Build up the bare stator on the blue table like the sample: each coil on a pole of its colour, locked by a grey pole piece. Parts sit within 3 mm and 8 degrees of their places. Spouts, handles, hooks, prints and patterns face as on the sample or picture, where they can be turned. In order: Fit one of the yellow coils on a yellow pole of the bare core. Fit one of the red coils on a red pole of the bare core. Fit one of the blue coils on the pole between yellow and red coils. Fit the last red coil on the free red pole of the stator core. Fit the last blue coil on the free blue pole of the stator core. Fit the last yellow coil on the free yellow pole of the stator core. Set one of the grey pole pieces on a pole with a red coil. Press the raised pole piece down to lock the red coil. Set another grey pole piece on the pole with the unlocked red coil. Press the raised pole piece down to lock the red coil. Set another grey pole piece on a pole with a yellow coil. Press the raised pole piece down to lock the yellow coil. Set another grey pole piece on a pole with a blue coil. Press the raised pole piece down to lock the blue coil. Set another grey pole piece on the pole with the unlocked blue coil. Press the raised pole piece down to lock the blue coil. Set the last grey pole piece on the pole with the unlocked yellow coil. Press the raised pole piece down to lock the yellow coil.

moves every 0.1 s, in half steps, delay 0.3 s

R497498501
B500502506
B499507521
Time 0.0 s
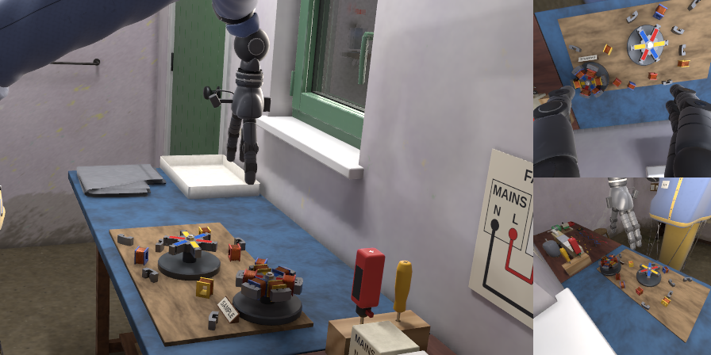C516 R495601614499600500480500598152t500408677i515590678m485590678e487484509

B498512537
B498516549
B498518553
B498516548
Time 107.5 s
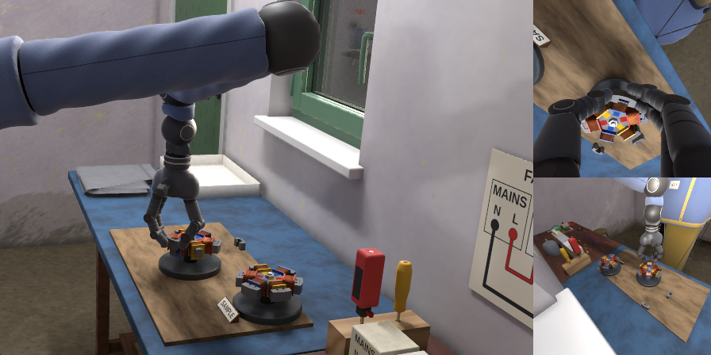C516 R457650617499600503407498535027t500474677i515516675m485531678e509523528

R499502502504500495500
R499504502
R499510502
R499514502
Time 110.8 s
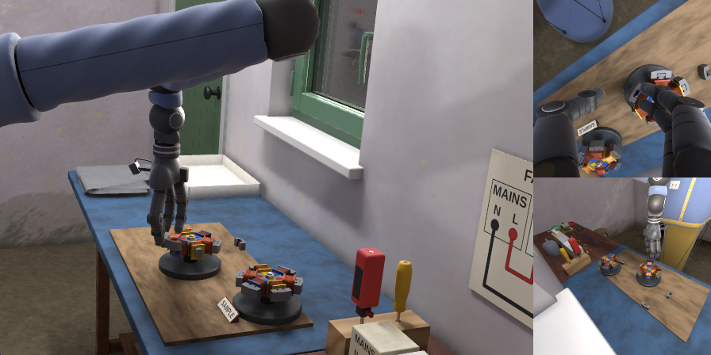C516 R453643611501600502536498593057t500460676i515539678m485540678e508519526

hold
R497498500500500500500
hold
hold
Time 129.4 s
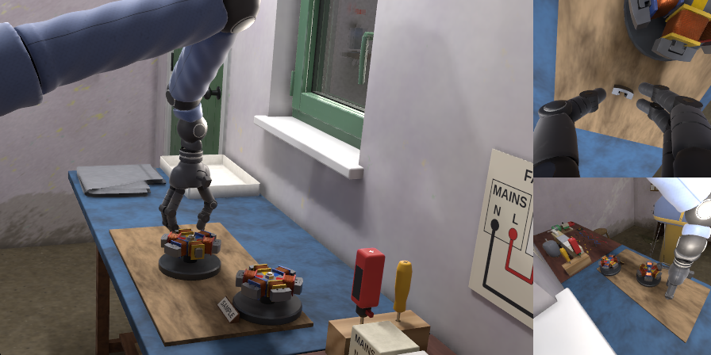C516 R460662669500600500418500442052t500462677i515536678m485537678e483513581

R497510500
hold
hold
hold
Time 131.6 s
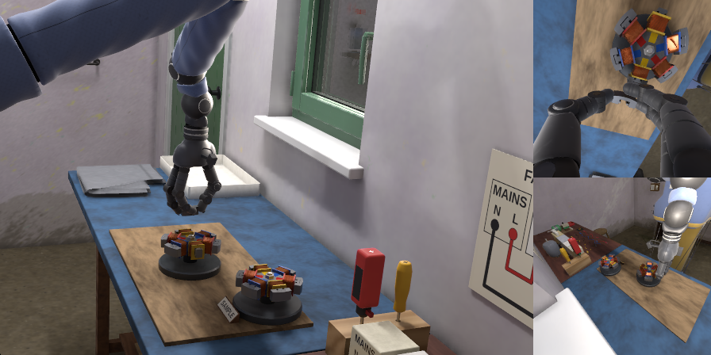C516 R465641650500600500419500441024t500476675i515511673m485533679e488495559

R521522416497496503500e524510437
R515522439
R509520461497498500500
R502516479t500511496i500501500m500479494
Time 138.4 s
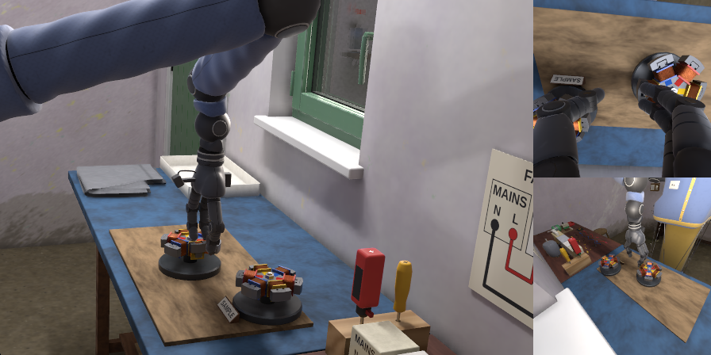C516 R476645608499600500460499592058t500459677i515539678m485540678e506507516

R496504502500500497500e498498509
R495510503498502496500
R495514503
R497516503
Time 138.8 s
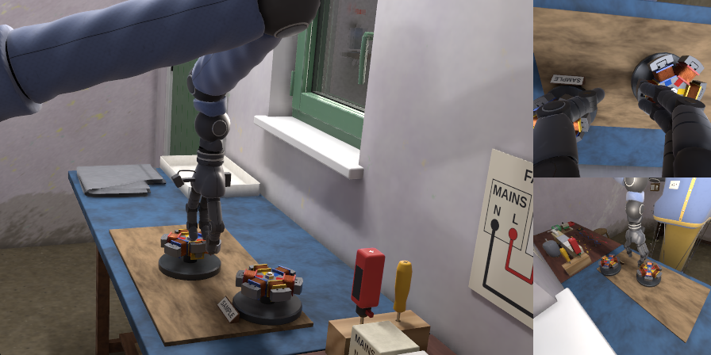C516 R476645608500600500460500592058t500459677i515539678m485540678e505506517

R498522499i500502501
R501528496
R502532494i500503502
R502536491m500501502
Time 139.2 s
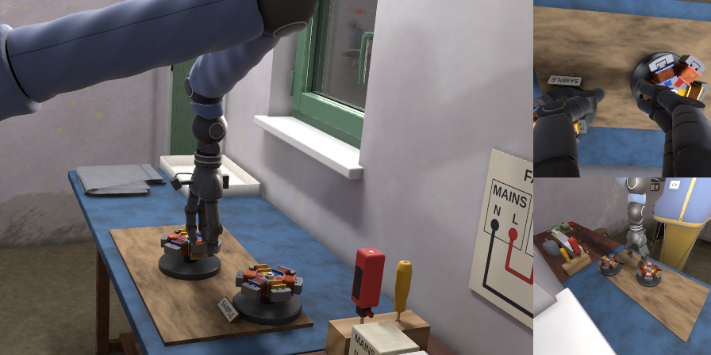C516 R476647609500600501461499592057t500459677i515538677m485539677e506508518

R501538493
R500538494
Ri500502503
Rm500501503
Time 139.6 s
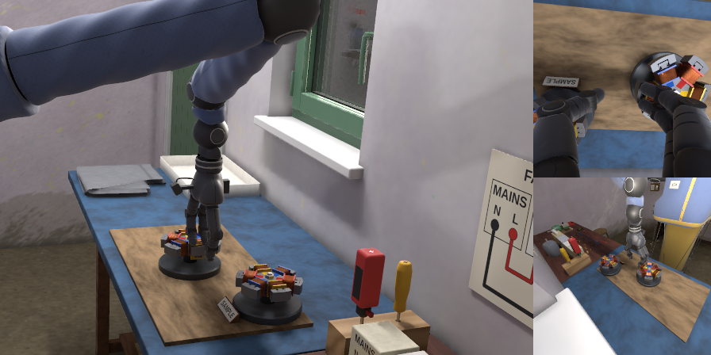C516 R476649608499600503461497592058t500459677i515539677m485540677e507510516

Ri500503503
Rm500502503
Ri500504503
hold
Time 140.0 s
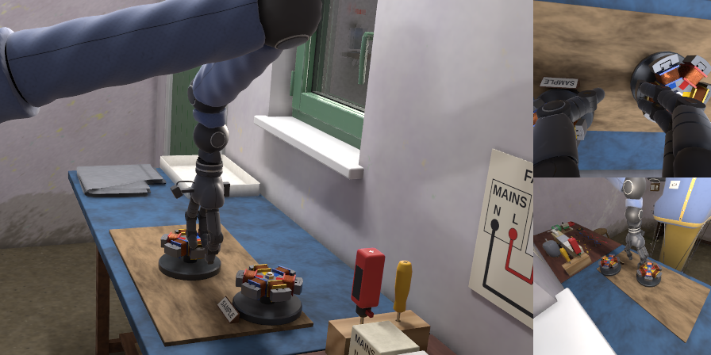C516 R476650608499600504461496592057t500459677i515538677m485538678e507511515

R500522497t500498500i500506503m500504502
R498494499494500498500i500507502m500505502
R494462500498500499500i500507502e491470495
R484430500i500505501m500502500e483448489
R475412495i500499499m500499499e480438483
R469412490498500499500i500497498m500498498e480444478
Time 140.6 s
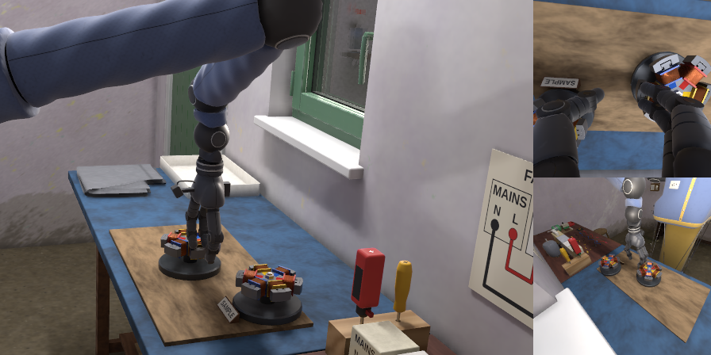C516 R476649608498600504461495592062t500458677i515542680m485542680e507509513

R469420490i500496498e480448478
R477436493i500498499
R487454497
R493476499
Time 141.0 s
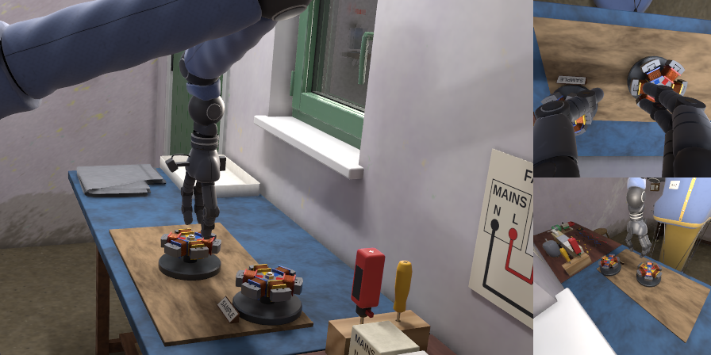C516 R471630606499600504461496592062t500457677i515542679m485541678e502496509

hold
hold
hold
hold
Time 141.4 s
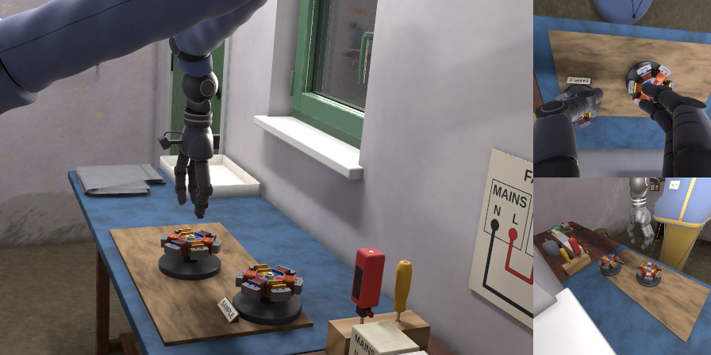C516 R469622605499600504461496592061t500457677i515541678m485541678e500492507

hold
hold
hold
hold
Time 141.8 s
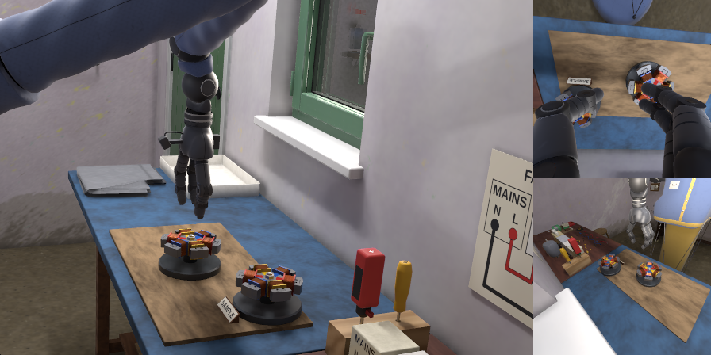C516 R469623605499600504461496592061t500457677i515541678m485541678e500492507

hold
hold
hold
hold
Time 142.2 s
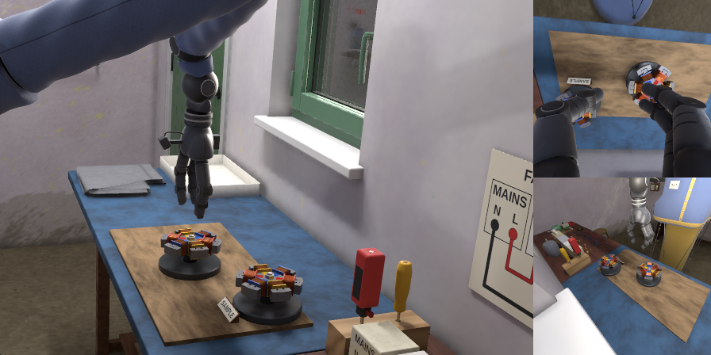C516 R469623605499600504461496592061t500457677i515541678m485541678e500492507

done
